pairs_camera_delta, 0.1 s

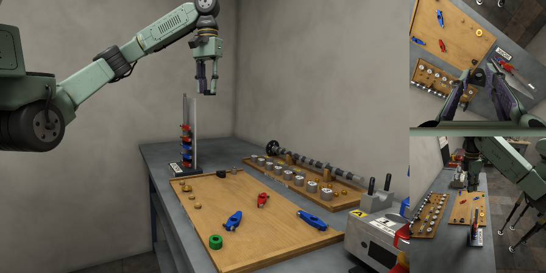R 10 -160 713, 0 98 20, -82 -12 57, 31. Base. Camera 327, 0 -98 -21

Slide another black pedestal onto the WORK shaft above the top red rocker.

position x=-44 y=-21 z=+49 rotation rx=-0.1 ry=+10.2 rz=+2.2 grip=-4
